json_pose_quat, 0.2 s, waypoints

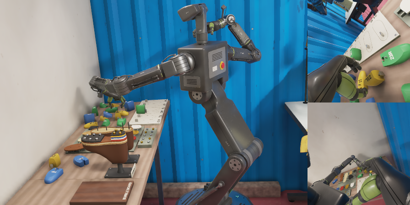R 131 -207 486, -11 91 -40, 98 15 8, 96, tips 15 -12 123, 21 106 124, 4 106 125, -13 107 122, -28 104 102. L 557 198 81, 27 -27 -92, 70 72 -1, 51, tips 15 -14 124, 23 -80 125, 6 -80 125, -10 -40 66, -21 -40 59. Base. Camera -924 1642 694, 60 -74 -29, -79 -61 -9
{"right": {"position": [0.131, -0.207, 0.486], "rotation": [0.392, -0.526, -0.651, -0.381], "gripper": 0.096, "thumb": [0.015, -0.012, 0.123], "index": [0.021, 0.106, 0.124], "middle": [0.004, 0.106, 0.125], "ring": [-0.013, 0.107, 0.122], "little": [-0.028, 0.104, 0.102]}, "left": {"position": [0.557, 0.198, 0.081], "rotation": [0.178, 0.367, 0.910, -0.076], "gripper": 0.051, "thumb": [0.015, -0.014, 0.124], "index": [0.023, -0.080, 0.125], "middle": [0.006, -0.080, 0.125], "ring": [-0.010, -0.040, 0.066], "little": [-0.021, -0.040, 0.059]}, "base": [0.000, 0.000, 0.000]}

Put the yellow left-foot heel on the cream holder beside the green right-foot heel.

{"right": {"position": [0.130, -0.207, 0.485]}, "left": {"position": [0.557, 0.198, 0.076], "rotation": [0.177, 0.361, 0.913, -0.074], "gripper": 0.052}}
